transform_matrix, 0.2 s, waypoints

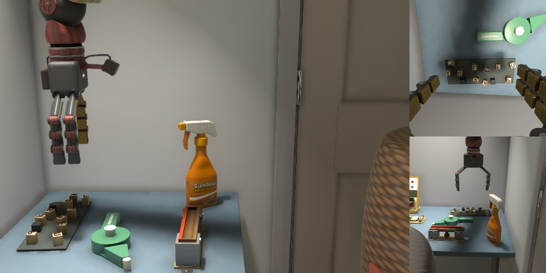R 635 -370 146, -1 0 -100, 13 99 0, 132. Base. Camera 542 492 381, -18 -95 -24, -98 19 -1
matrix: -0.992 0.126 -0.011 0.635 0.126 0.992 0.001 -0.370 0.011 0.000 -1.000 0.146; gripper: 0.132
base: 0.000 0.000 0.000

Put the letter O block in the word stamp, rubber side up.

matrix: -0.989 0.145 -0.011 0.660 0.145 0.989 0.007 -0.417 0.012 0.005 -1.000 0.088; gripper: 0.082
base: 0.001 0.000 0.000
